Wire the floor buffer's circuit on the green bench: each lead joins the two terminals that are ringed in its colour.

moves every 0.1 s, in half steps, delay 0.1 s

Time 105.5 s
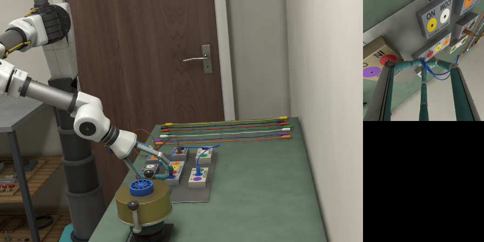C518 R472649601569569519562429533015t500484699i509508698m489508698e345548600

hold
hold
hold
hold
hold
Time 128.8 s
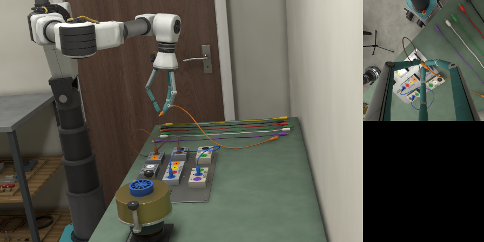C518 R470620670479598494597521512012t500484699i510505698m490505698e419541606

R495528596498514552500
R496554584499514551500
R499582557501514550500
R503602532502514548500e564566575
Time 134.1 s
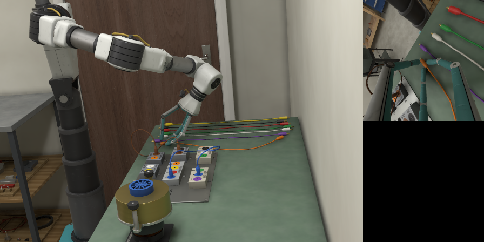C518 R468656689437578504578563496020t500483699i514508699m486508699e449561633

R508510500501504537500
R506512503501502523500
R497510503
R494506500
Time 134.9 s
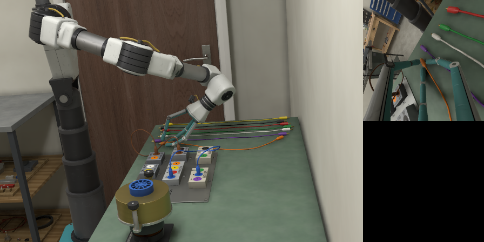C518 R468658689424564506564577495018t500483699i514506699m486506698e454567644

Ri502505502m498505502
Ri502506502m497506502
R496496502
R496490502i503507502m497507502
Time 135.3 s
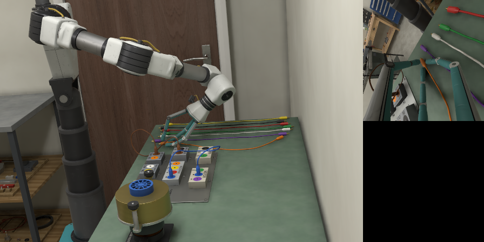C518 R468658689424564506564577495018t500483699i514506699m486506699e454567644

R496486502i503507502m497507502
R497488500
R497496500e500494500
R497506500e502500504
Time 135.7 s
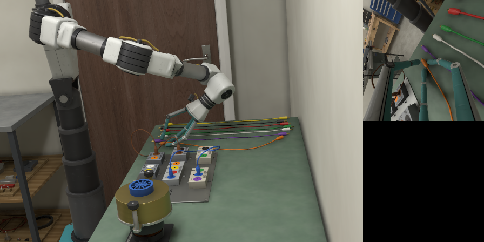C518 R468656689424564506564577495024t500483699i516511701m484512700e453566643

R497512500i501500500m499500500e502504507
R496512502i500501500m499500500
R496510502i500502500
hold
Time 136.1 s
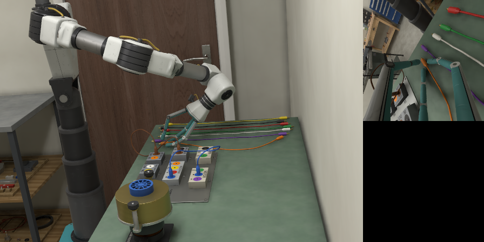C518 R468657689424564506564576495022t500483699i516508700m485508699e454566643

Ri500505501
hold
Ri500506501m499506501
Ri500507501
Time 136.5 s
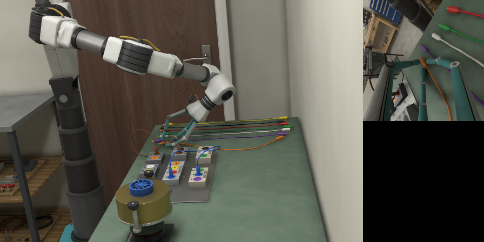C518 R468658689424564506564577495021t500483699i515506699m484506699e454566644

hold
Rm500507501
Ri500508502m500507502
Rt500501501i492498501m508498501
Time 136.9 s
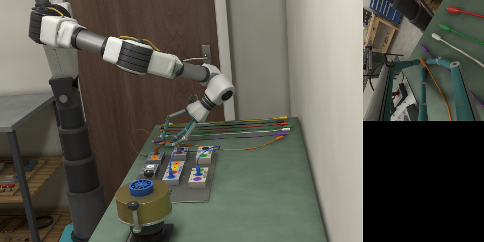C518 R468658689424564506564577495021t500483699i515507699m484507699e454566644

Rt500501500i484494495m516494495
Ri486495495m514495495
Ri490496496m510496496
Rt500503500i494496498m507497498
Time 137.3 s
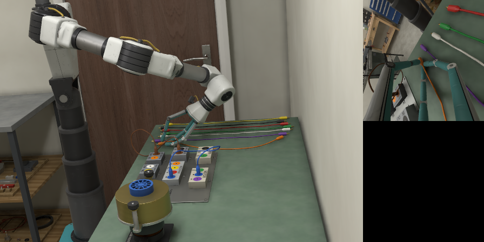C518 R468658688424564506564577495006t500483700i504503696m495503696e454566644

Rt500506499i492495497m508496497
Rt500508499i489496496m510496496
Rt500510498
Rt500512497
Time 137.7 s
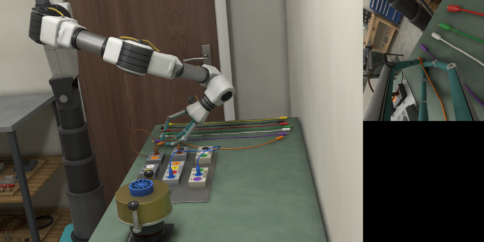C518 R468658688424564506564577495005t500483700i504502697m496502697e454566644

Rt500512496
Rt500512495i489495495
hold
Rt500510495
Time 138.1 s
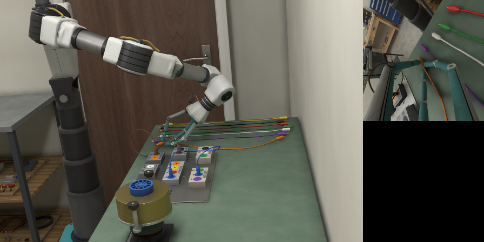C518 R468658688424564506564577495005t500485700i504504697m496504697e454566644

Rt500509496
Rt500508497
Rt500496502i513505503m488505503
R497496503i515506503m486507503
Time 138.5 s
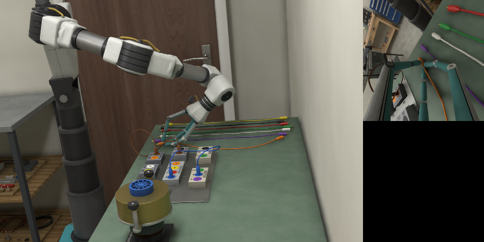C518 R468658688424564506564577495004t500486698i504504697m496504697e454566644

R497494503t500496502i517506503m484507503
R497492503t500499501i512507503m488507503
R496494502498502496500t500501500i508506503m491507502
R494492503499502486500i506506502
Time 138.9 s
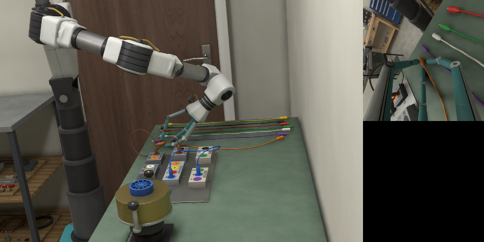C518 R468658689424564506564577495024t500482700i517507699m483507699e454566643

R492492503498500476500i504505501m496506501
R492490503499500469500i502505501m498505501
R490490505497500470500m500505501
Ri499504501m501504501
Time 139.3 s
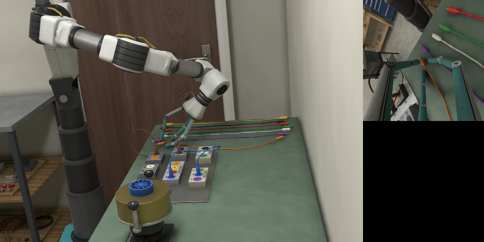C518 R468657689431572505572569494029t500483700i521509700m480510700e451563637

Ri498503501m503503501
Ri497502501m503501501
Ri496501500m504501500
Rm504500500
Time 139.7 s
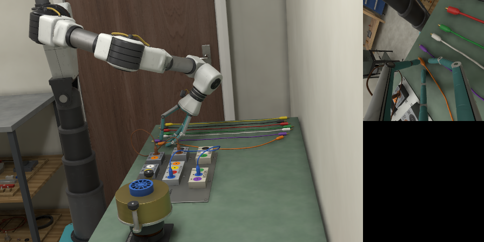C518 R468656689437578505577563494028t500483700i519511701m481511701e448560633

Ri497501499
Ri497500499m503500499
Rm502499499
Ri499499500
Ri500498500m499498500
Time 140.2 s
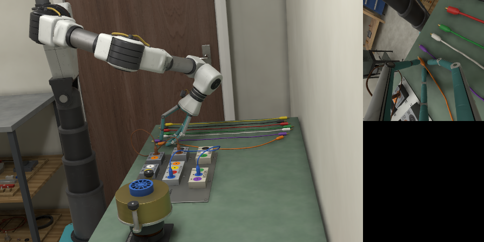C518 R468657689437578505577563494022t500483700i514511700m486510700e448561633

R494498503i501498500
R490498502500502503500
R486498501500504506500
R484500499502506507500
hold
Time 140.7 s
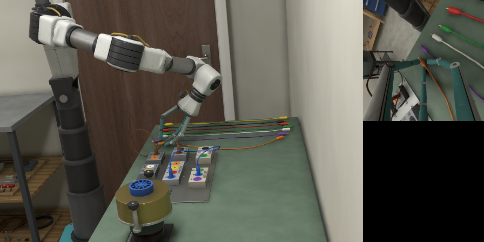C518 R467657689436577506576564493021t500483700i515509700m485509700e448561633

hold
R496498502
hold
hold
hold
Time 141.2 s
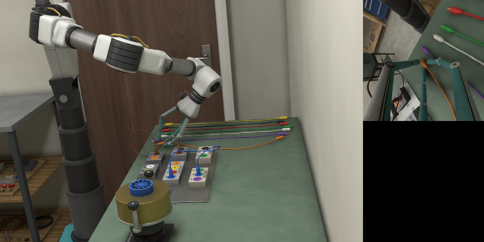C518 R465657689435575508575566492021t500483700i515509700m485509700e447561632

R499498501t500502500i485491495m515491495
hold
Ri486492495m514492495
Ri486493495m514493495
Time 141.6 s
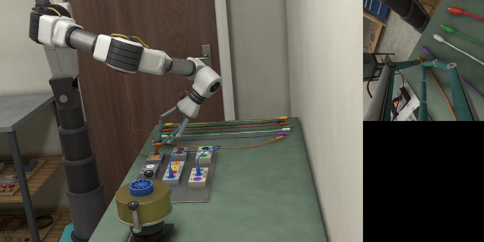C518 R465657689435575508575566492004t500485700i505501696m495501696e447561632

Ri491497497m509497497
Ri492498498m507499498
Ri493500498
hold
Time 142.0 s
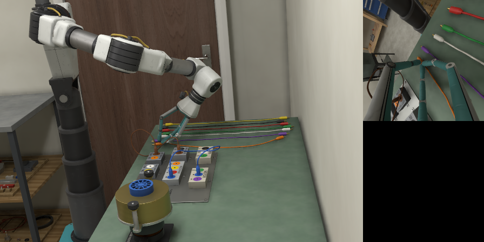C518 R465657689435575507575566492003t500485700i505499697m496499696e447561632

Rm506500498
hold
hold
R497496503t500498500i510509503m490510503
R497494503
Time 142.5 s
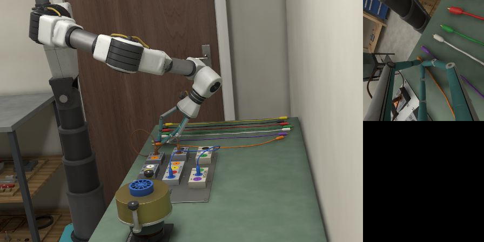C518 R465657689435575507575566492003t500485700i504499697m496499697e447561632

hold
R499494501m496502501
R493496502500500503500
R485496502500500506500i501501500
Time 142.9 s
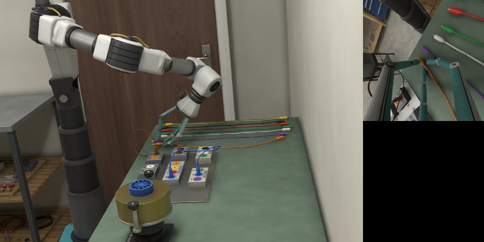C518 R465657689435575507575566492020t500483700i514508700m486509699e447561632

R479500502499500507500
R479502502499502507500
R485504502
R490506502500500503500
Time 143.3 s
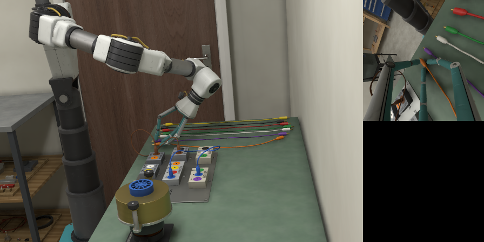C518 R463656689432573507573568492021t500483700i515509700m485508700e447562632

hold
hold
hold
hold
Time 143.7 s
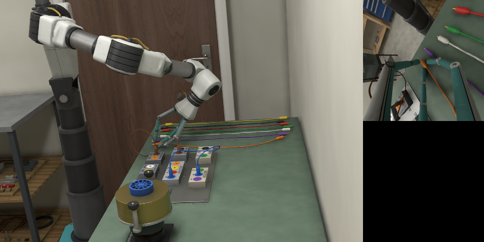C518 R462657689431572508572569492021t500483700i515508699m485508699e447563633

hold
R497500503m499501500
R497502503m499502500
hold
Ri500502501
hold
Ri501503501
Rm500503501
Ri501504501m500504501
Rt500502499i484492494m515493495
Rt500502500
Rt500501500m513493496
Ri489499497m512498497
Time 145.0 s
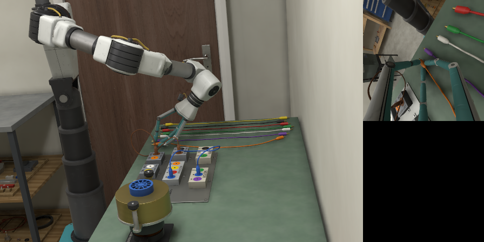C518 R462658689431572508572569492011t500484699i509502697m490504698e447563633

Ri489501498m511499497
Ri489501497
hold
hold
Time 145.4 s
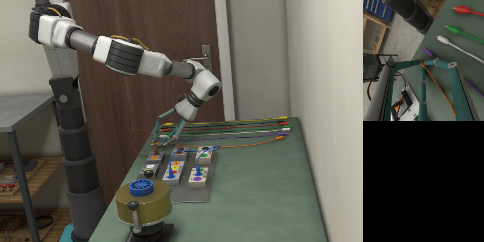C518 R462658689431572508572569492011t500484700i509503698m490503698e447563633

hold
hold
R499490501e501490499
R499482501
R497472503
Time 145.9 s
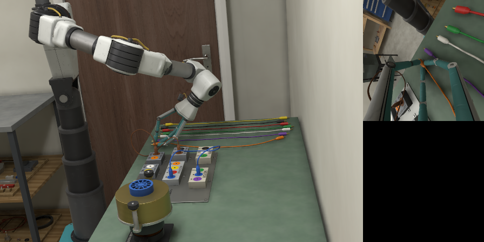C518 R462658689431572508572569492011t500484700i509503698m490503698e447563633

R496468502
R496468502
R497472500
R499482501
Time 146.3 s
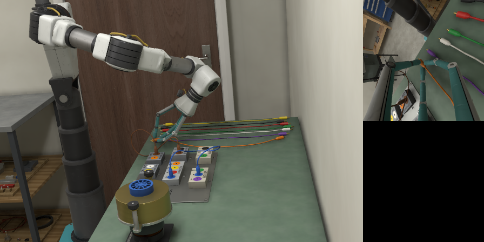C518 R461653689431572508572569492011t500484700i509503698m490503698e447560631

hold
hold
R497496503
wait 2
R500474497
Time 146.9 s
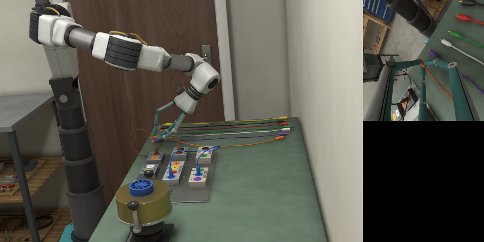C518 R461651689431572508572569492011t500484700i509503698m490503698e447559631

R501448493500496500500
R505410483500488500500
R505384472500478500500
R511376450500468500500e502426489
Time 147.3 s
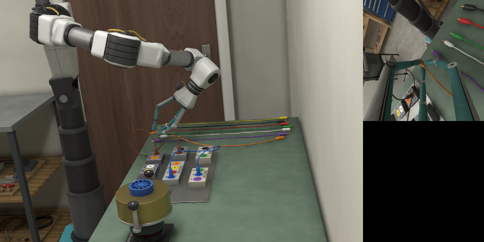C518 R462644688431572506572569494011t500484700i509503698m490503698e446556629

R514382431500460497500e504406493
R515406413501458484500e480400471
R513432403503460467500e442418441
R507458401505466450500
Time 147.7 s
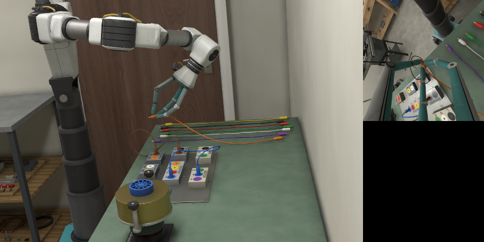C518 R465625676434574492574567509011t500484700i509503698m490503698e445541626

R503472402510470439500
R502480407514474431500
R502484412517478429500
R499486415520482426500
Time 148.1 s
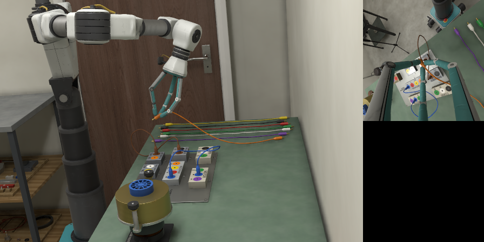C518 R468621659463592487588540527011t500484700i509503698m490503698e426535610

R499488415521488424500
R499492415524492424500
R501498414524494424500
R501514414522494425500
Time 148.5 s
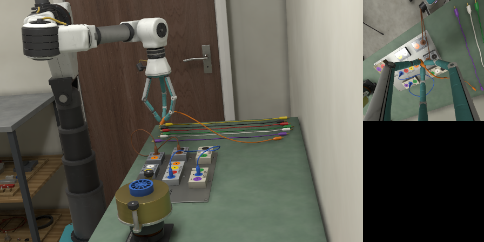C518 R472620645506600498593495536011t500484700i509503698m490503698e391539596

R501534416521496427500e286524517
R499560431520496431500
R498582446519496438500
R494596468514496456500
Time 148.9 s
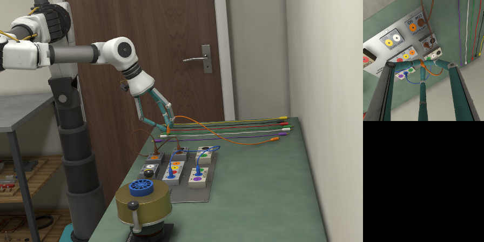C518 R475624631546588512581453536011t500484700i509503698m490503698e356543597

R495596485509498473500
R497580497
R497558503e522500493
R497532503
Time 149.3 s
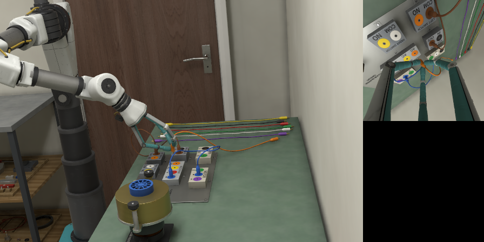C518 R476639627562576518569436533011t500484700i509503698m490503698e348545599

hold
hold
R500500503
hold
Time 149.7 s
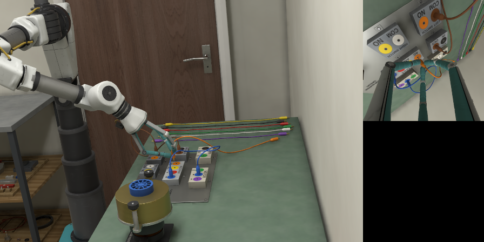C518 R475643627562576518569436533011t500484700i509503698m490503698e350545598

hold
hold
hold
hold
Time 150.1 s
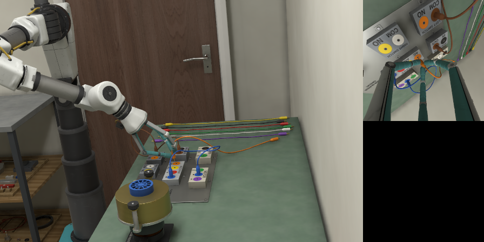C518 R476643627562576518569436533011t500484700i509503698m490503698e351545598

hold
R502498504
hold
hold
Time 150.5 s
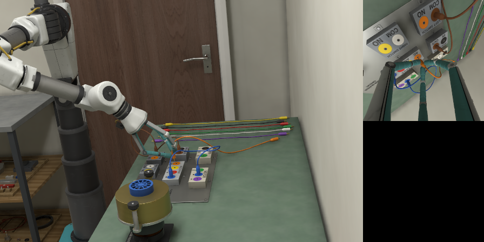C518 R476643627562576518569436533011t500484700i509503698m490503698e351545598

hold
hold
R499504501500500497500
R500510503501500496500
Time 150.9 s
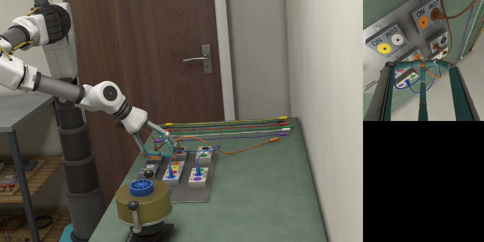C518 R476643627562576518569436533011t500484700i509503698m490503698e351545598

R500512503501500496500e504500498
R503510503e514496497
R503508503e515490495
R503506503e514494497
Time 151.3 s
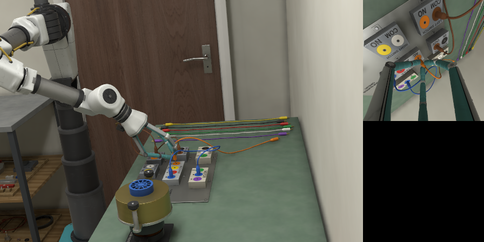C518 R476645627564575518568434533011t500484700i509503698m490503698e352546598

R500506503e514494497
R499506504e511492497
R497506503e507496498
R497506503
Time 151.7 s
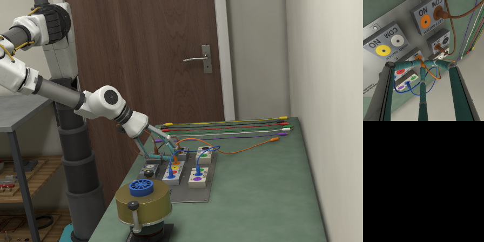C518 R477646627564575519568434533011t500484700i509503698m490504698e353545597

hold
hold
hold
R501502501
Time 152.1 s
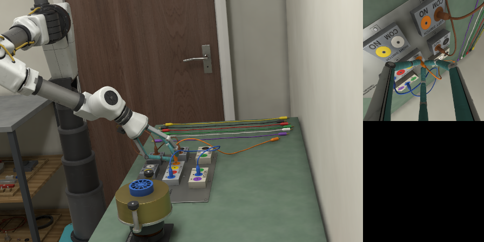C518 R477647628564574519567434533012t500484700i509504698m490505698e354545597

R503502503500500500500
R503502500e511492497
R498502496e508486497
R494502495
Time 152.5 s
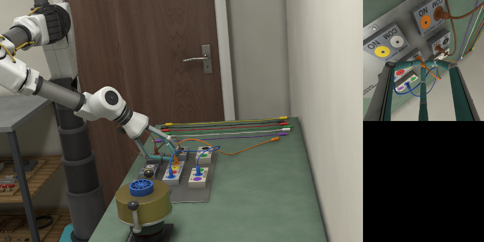C518 R477647628564574519567434533012t500484700i509504698m490505698e354545597

R491502498
R492502503
R493502507
R498502509
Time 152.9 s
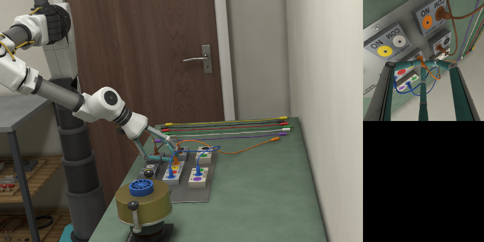C518 R476647627564574519567434533012t500484700i509505698m490505698e354543597

R500504508
R504504504
R503506500
R500506497
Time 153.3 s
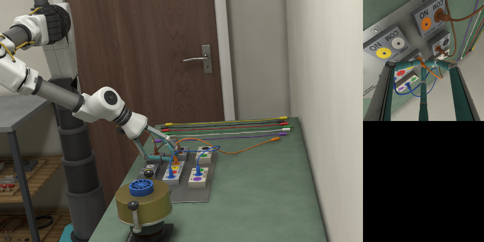C518 R476647628564574519567434533012t500484700i509505698m490506698e354544597

R497508497
R496506499
hold
R499502501
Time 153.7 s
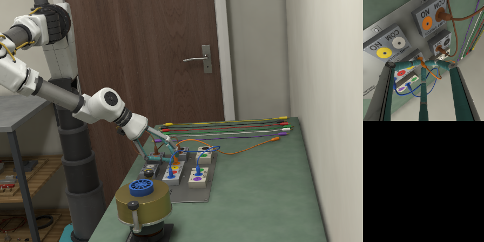C518 R476647627564574519567434533012t500484700i509505698m490506698e355544597

R499500501
hold
hold
R499500501
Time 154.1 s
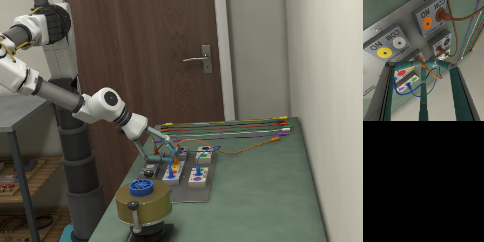C518 R476647627564574519567434533012t500484700i509505698m490506698e355544597

hold
hold
R501494499495502514500t500502500i503502502m497501502
R503490497490504532500t500505499i498499500m503498500
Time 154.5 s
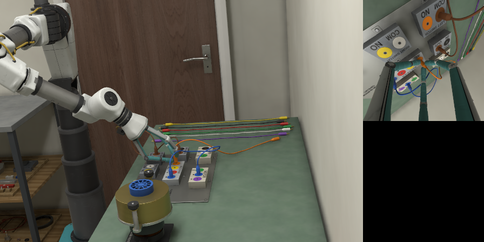C518 R476647627564575519568434533012t500484700i509505698m490506698e355544597

R511488502486504550500t500510497i491495497m510495497e577478487
R516488512484504564500t500501500i501500501m500501500
R518486516483502571500t500497501i502501501
R519488518483500574500t500495502
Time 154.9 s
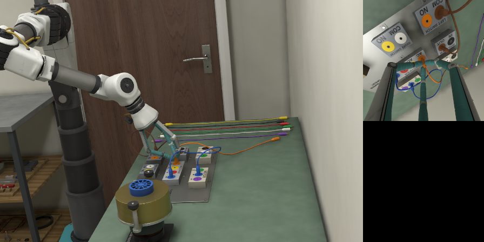C518 R477647626542590511583457535010t500490699i511506699m489505699e365540595

R520488513483500569500i501501500m499501500
R520486513485500557500
R513488509489500539500i499500500
R506490505m501500500
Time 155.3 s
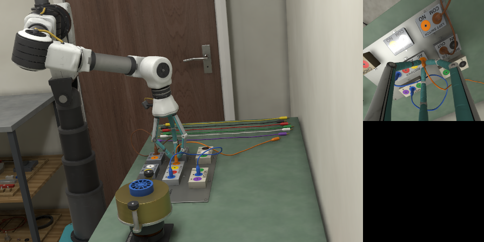C518 R478646627506600502593494537015t500486700i512507700m488507699e389544596

hold
hold
hold
hold
